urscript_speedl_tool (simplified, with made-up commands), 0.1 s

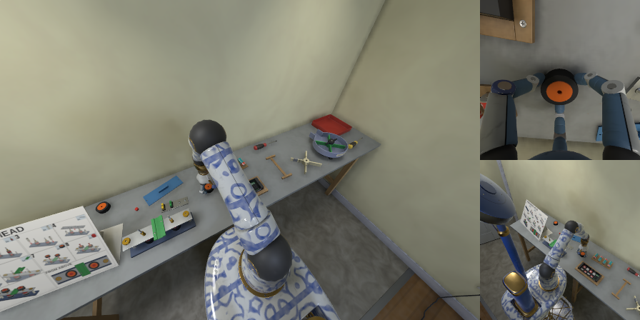R -182 784 505, 0 100 0, -99 0 -14, 52, tips 0 -35 146, 29 17 146, -30 16 146. Base. Camera 803, 0 74 67, 100 0 0

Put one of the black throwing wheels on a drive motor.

speedl(in_tool([0.000, 0.000, -0.070, 0.00, 0.00, 0.00]), a=5)
rq_move(188)
set_thumb([0.000, 0.000, 0.000])
set_index([0.000, 0.000, 0.000])
set_middle([0.000, 0.000, 0.000])
set_base([0.000, 0.000, 0.00])
